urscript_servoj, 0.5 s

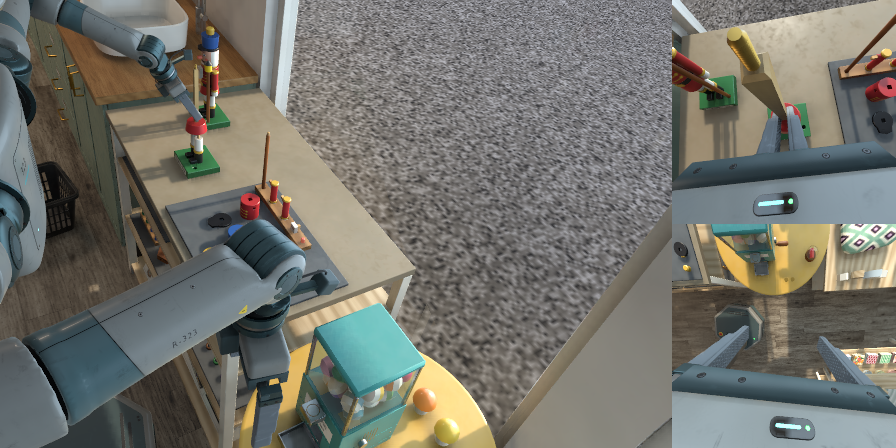R joints 3 116 7 117 118 -87 27, 408 -495 483, 0 0 -100, 0 -100 0, 128. L joints 71 94 -94 110 62 -43 41, 510 634 195, 49 10 -87, 21 -98 0, 11. Torso joints 896. Base. Camera 284 -872 1168, 35 66 -67, 93 -33 16
servoj([0.0531, 2.0202, 0.1276, 2.0391, 2.0532, -1.5235, 0.4741]) # right
rq_move(0) # right
servoj([1.2380, 1.6345, -1.6337, 1.9158, 1.0862, -0.7564, 0.7222]) # left
rq_move(232) # left
set_torso([0.896])
set_base([0.000, 0.000, 0.0000])

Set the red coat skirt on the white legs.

servoj([0.0485, 2.0227, 0.1305, 2.0385, 2.0544, -1.5217, 0.4746]) # right
servoj([1.2236, 1.6240, -1.6447, 1.9024, 1.0699, -0.7334, 0.7351]) # left
rq_move(255) # left
set_base([0.000, 0.000, -0.0004])
